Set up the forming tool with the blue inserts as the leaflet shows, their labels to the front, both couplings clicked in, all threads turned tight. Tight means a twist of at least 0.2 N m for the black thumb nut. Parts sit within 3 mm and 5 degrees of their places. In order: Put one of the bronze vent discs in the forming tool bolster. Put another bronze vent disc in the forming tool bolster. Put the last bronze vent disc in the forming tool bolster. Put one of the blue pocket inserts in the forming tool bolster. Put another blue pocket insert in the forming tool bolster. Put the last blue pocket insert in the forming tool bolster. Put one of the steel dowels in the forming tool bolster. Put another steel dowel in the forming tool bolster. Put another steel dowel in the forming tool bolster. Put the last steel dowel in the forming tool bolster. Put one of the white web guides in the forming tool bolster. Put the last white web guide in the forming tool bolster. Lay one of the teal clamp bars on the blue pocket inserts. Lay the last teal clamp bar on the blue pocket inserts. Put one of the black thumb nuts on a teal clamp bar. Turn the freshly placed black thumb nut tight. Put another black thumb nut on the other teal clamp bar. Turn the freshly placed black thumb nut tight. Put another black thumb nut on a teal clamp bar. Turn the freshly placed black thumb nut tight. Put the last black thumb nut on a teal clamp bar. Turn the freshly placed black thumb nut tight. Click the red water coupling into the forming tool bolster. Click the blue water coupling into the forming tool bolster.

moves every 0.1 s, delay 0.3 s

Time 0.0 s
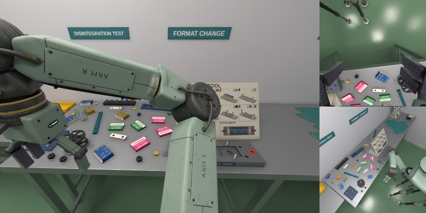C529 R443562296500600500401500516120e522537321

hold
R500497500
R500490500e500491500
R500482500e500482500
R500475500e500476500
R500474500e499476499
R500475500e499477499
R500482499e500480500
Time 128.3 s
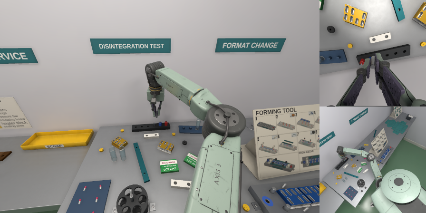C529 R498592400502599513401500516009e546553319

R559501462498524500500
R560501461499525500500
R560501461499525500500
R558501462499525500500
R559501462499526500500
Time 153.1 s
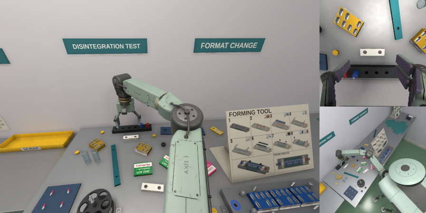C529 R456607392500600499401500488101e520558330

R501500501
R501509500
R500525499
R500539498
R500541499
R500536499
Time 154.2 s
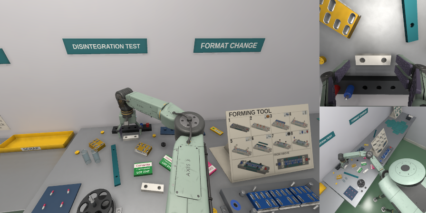C529 R457624392500600500401500488101e524567331

R500501500
R500501500500500500481
hold
hold
hold
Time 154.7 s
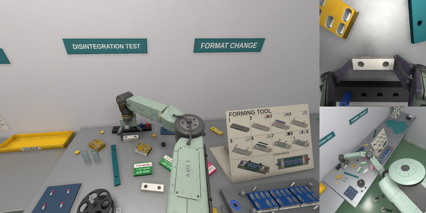C529 R457630392500600500401500488101e524569332

hold
hold
hold
hold
R500484500
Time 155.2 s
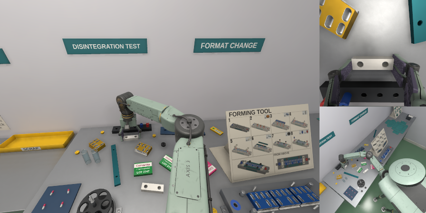C529 R457630392500600500401500488087e524569332

R501468499
R508452492500503500500
R518450484500506500500
R532461471500509500500
R544478460499510500500
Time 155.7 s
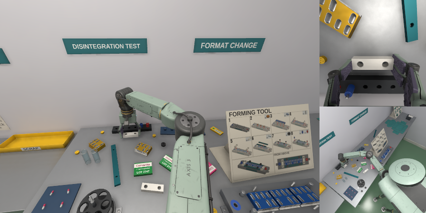C529 R457621391500600500401500488087e524566331

R551491454499512500500
R553497452498513500500
R553500451498514500500
R553501451498515500500e553492452
R554501451499516500500
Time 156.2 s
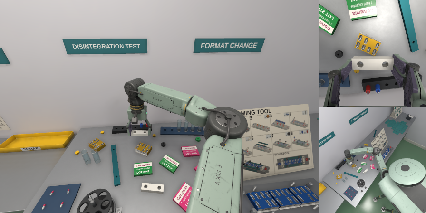C529 R476607374500600502400500506087e544555320

R553500452499516500500
R553500452499516500500
R555501452498517500500
R556501454498518500500
R557501459499518500500
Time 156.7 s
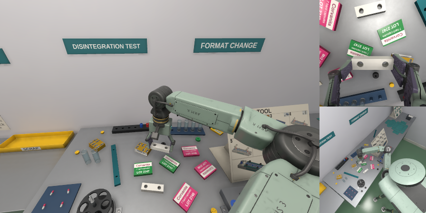C529 R501607352500600501404499529087e571552295

R560501463499518500500e520505430
R563501466499518500500
R566500470499518500500
R567500475499517499500
R569501481499518499500
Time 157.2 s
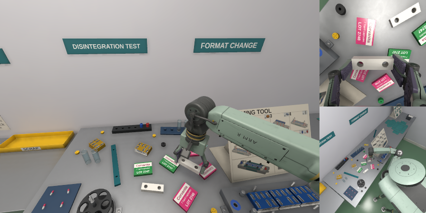C529 R533608329499600501419499559087e587554261

R569501485500518499500
R570501489500517500500e497505471
R573500492500517500500e497503479
R571501494500516499500e498502488
R572501495500516499500
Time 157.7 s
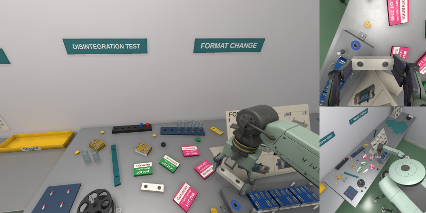C529 R563608319499600500439500579087e589559233

R571501495500515499500
R572501495500515499500
R572501496500514499500
R572501496500513499500
R568501496500511498500
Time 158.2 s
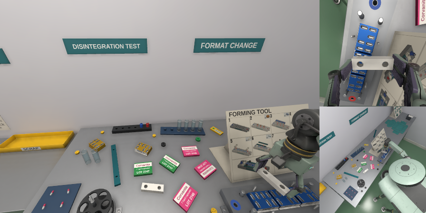C529 R603608315499600500466499594087e589561227

R564501496500510498500
R552501497500508498500
R539501498500505499500
R521501500500502499500
R507500501500501499500
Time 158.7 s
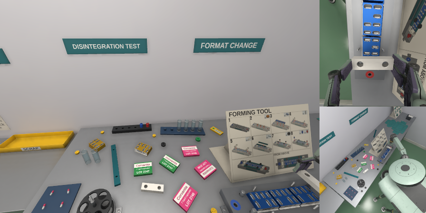C529 R634608313499600500484500599087e591563236

hold
R500500501
R500503501
R500512501
R500520501
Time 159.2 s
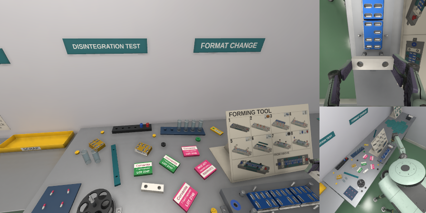C529 R645608312500600500490500599087e591563241

R500520500
R500513500
R500509500
R500509500
R500512500
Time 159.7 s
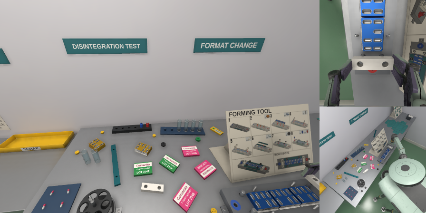C529 R645615312500600500490500599087e592566241

R500516499
R500520500
R501518501
R501505501
R501501500
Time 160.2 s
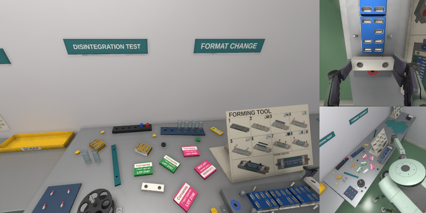C529 R645619312500600500490500599087e592568240

hold
hold
hold
R501500500500500500510
hold
hold
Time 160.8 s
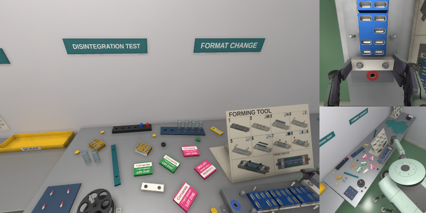C529 R645622312500600500490500599087e592570239

hold
hold
hold
hold
hold
R500485500
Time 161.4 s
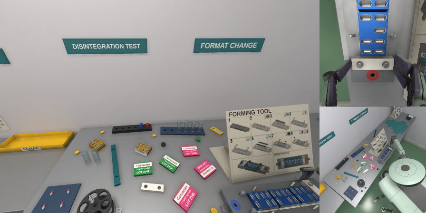C529 R645622312500600500490500599097e592570240

R498470501500500500504
R487460502500498499500
R473463501500495500500
R455476502500491500500
R440491503500487500500
R431500504500484501500
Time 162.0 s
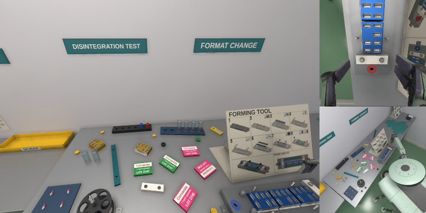C529 R642611313500600500488500599102e591565240

R429500504500483501500
R431500504499483501500
R430501504499481501500
R431501504500480502500
R431501504500479502500
